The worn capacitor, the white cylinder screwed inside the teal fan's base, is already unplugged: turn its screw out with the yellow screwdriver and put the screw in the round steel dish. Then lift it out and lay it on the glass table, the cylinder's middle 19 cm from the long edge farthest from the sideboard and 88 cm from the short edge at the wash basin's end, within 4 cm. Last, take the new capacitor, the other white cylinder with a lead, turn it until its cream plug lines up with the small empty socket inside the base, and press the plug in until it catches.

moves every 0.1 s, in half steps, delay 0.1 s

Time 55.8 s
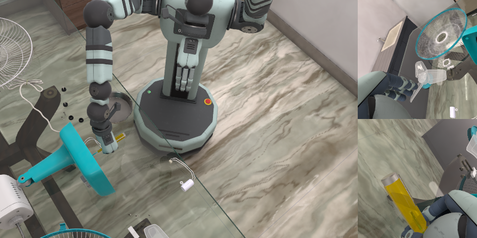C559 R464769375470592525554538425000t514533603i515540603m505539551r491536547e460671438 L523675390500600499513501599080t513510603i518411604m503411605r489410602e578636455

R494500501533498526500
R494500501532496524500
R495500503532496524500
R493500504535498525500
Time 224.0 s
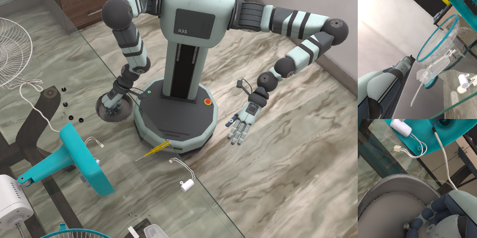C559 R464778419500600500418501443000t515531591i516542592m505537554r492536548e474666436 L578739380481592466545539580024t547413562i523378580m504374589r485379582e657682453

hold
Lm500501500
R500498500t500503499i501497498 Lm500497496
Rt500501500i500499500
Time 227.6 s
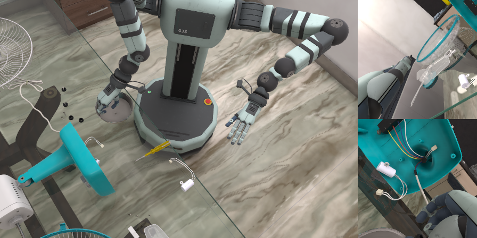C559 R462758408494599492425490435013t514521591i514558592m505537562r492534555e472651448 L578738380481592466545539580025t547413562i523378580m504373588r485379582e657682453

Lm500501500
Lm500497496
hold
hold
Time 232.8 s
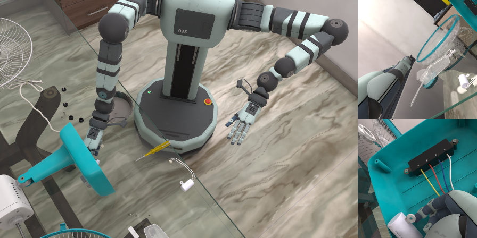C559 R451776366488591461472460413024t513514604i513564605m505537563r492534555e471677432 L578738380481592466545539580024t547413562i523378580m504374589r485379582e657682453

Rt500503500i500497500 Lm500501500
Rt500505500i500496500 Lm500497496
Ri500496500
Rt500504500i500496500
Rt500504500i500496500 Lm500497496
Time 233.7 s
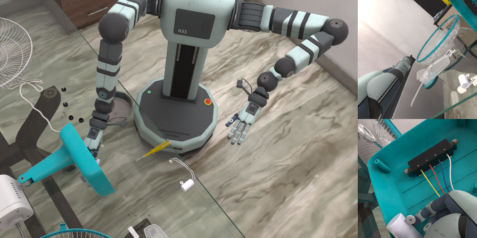C559 R451776366488591461472459413012t513523604i513557605m506537563r492534555e471677432 L578738380481592466545539580024t547413562i523378580m504375591r485379582e657682453

Rt500504500
Rt500504500 Lm500500499
Rt500504500 Lm500500499
Rt500504500
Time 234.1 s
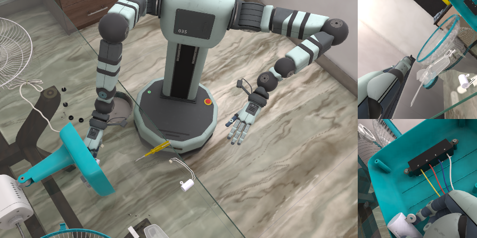C559 R451776366488591461472460413009t513527605i513559605m506537563r492534555e471677432 L578738380481592466545539580025t547413562i523378580m504373588r485379582e657682453

Rt500502499i500496499m500500499 Lm500501500
Rt500505498i500492498m500500498r500500499 Lm500497496
Rm500500497r500500497
Rt501506498m500500497
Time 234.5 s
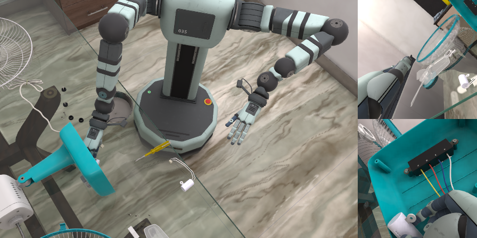C559 R451776366488591461472460413007t513528604i513558605m506537562r492534555e471677432 L578738380481592466545539580023t547413562i523378580m504376591r485379582e657682453

Rm500500497
R502494504t500506498m500500497r500501498
R509484509
R517476516
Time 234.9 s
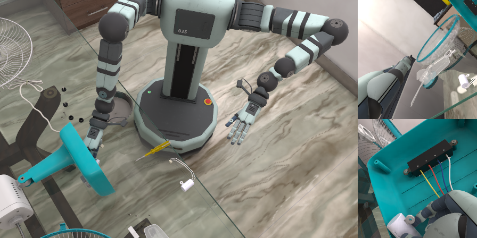C559 R452775367488591461472459413003t513531603i513555604m506537558r492534551e471676432 L578738380481592466545539580024t547413562i523378580m504374589r485379582e657682453

R526476521m500500499r500500499
R531480522t501502500i501497500m500500499r500500499 Lm500501500
R531482522t500494502i500504502m500500506r500499505 Lm500497496
R519488515t500497502i500501502
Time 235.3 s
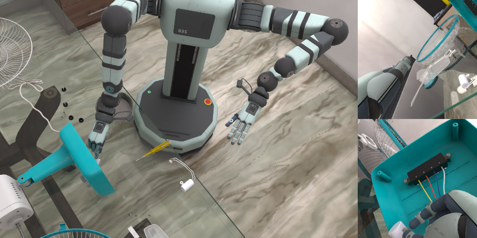C559 R457770371488591461472459413000t513534602i514551604m506537556r492535550e473671434 L578738380481592466545539580024t547413562i523378580m504375591r485379582e657682453

R506496508t499499502i499499501
Rt500502501i500496500 Lm500497496
Rt500504500i500495500
Rt500505500i501495500 Lm500501500
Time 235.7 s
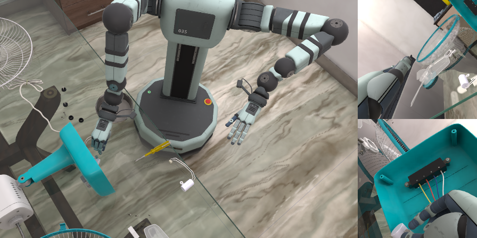C559 R459769372488591461472459413000t513532605i513552605m506537563r492534555e474669434 L578738380481592466545539580024t547413562i523378580m504374589r485379582e657682453

Rt499500500i500499500 Lm500497497
R490500498502500499500t500492500i500504500
R480500492506502499500t500487500i499509500
R475500490510502497500t500486500i499511500 Lm500500499
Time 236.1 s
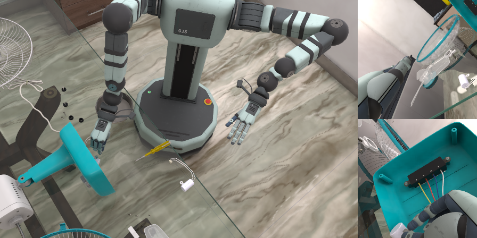C559 R458770371488592462472461413001t513530605i513550605m506537563r492534556e474669435 L579738380481592466545539580025t547413562i523378580m504372588r485379582e657682453

R472498489510502497500t500487500i499511500 Lm500500499
R472498489507502496500t500490500i500509500
R475500490507500496500 Lm500501500
R484500495506500499500 Lm500497496
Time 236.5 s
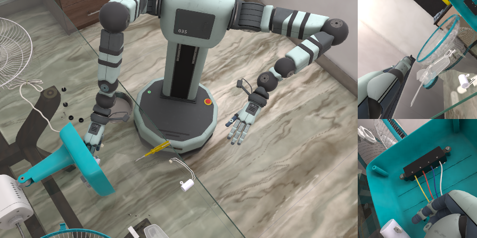C559 R453770369490594469469467411022t512516605i513563605m506537563r492534556e472669435 L578738380481592466545539580024t547413562i523378580m504374590r485379582e657682453

hold
R499506498
R498516496
R497522495
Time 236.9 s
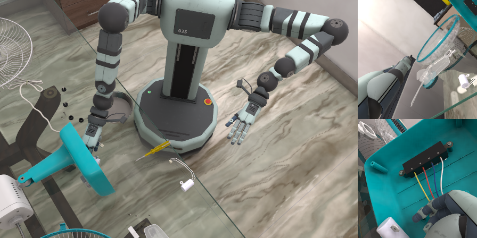C559 R451771368490595471470469410024t512514605i513565605m506537563r492534556e471669435 L579738380481592466545539580024t547413562i523378580m504374589r485379582e657682453

R497522495
R497520495
R498520496 Lm500501500
R497514499 Lm500497496
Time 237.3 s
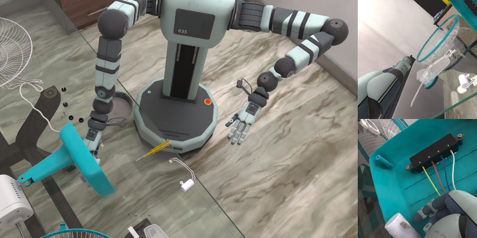C559 R451775366490595471469469410024t512514605i513565605m506537563r492534556e470674433 L578738380481592466545539580024t547413562i523378580m504374589r485379582e657682453

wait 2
Lm500497496
Rt500502500i500499500
Rt500506500i500495500 Lm500501500
Rt500506500 Lm500497497
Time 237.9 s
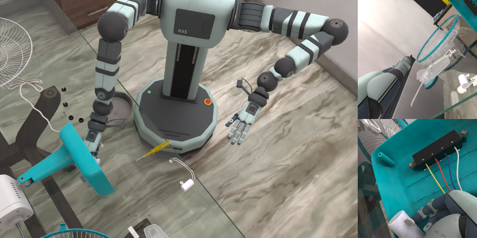C559 R451777366490595471469469410024t513514605i513564605m506537563r492534556e470676432 L578738380481592466545539580024t547413562i523378580m504374589r485379582e657682453

Rt500505500i500495500
Rt500505500i500495500
Rt500505500i500495500 Lm500500499
Rt500505500i500494500 Lm500500499
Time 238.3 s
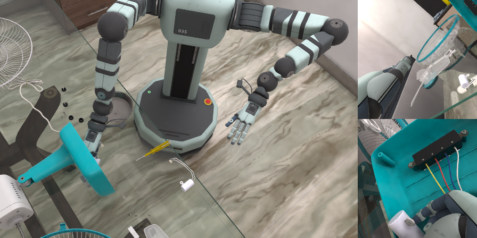C559 R451777366490595471469469410014t513521605i513558606m506537563r492534556e470676432 L578738380481592466545539580025t547413562i523378580m504372587r485379582e657682453

Rt500503499i500496499
Rt500508497i501491497m500500498r500500498 Lm500501500
Rt501514495i502486495m500500497 Lm500497496
Rt501516495i502485495r500500497
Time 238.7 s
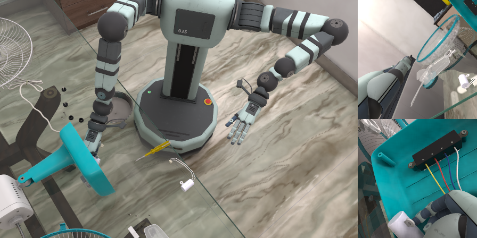C559 R451777366490595471469469410012t513522605i513556605m506537562r492534555e470676432 L578738380481592466545539580024t547413562i523378580m504375590r485379582e657682453

Rm500500497
Rr500500498
Rm500500497r500500498
Rr500500498
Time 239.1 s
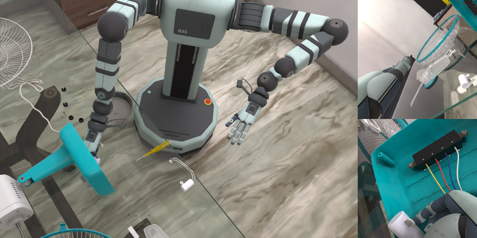C559 R451777366490595471469469410011t512523604i512555605m506537559r492534552e470676432 L578738380481592466545539580024t547413562i523378580m504374589r485379582e657682453

hold
Rm500500497r500500498
hold
R504490504 Lm500501500
R509480509m500501498r500501498 Lm500497496
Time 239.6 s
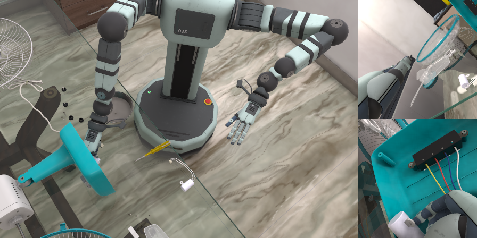C559 R451777366490595471469469410011t512523604i512555605m506537555r492534549e470676432 L578738380481592466545539580024t547413562i523378580m504374589r485379582e657682453

R515478513502500499500
R522482518505500497500
R535484521507500496500 Lm500497496
R546486526512500496500t502516496r500501499
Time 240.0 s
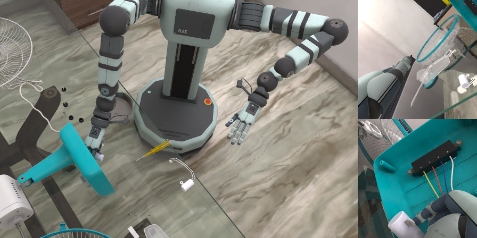C559 R455773369491596473469471409011t512523604i512555605m506538553r492535547e472671434 L578738380481592466545539580024t547413562i523378580m504374589r485379582e657682453

R552492528513500496500 Lm500501500
R555498524513500496500 Lm500497497
R549504518513500496500
R543508514512500496500
